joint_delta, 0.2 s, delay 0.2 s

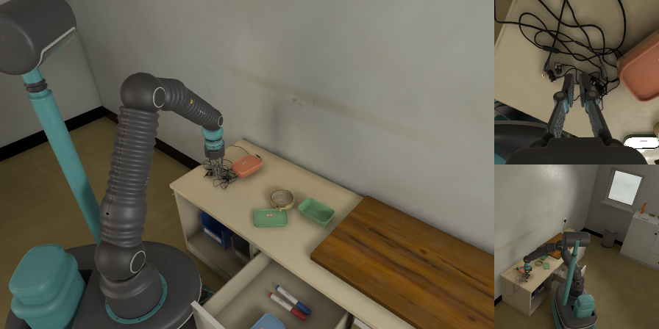R joints -65 27 107 0 46 155, 288 477 429, 0 0 -100, 100 -1 0, 8. Torso joints 89. Camera 399 -596 1282, 0 79 -61, 100 -4 -4

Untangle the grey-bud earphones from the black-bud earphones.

R500504500500495498501
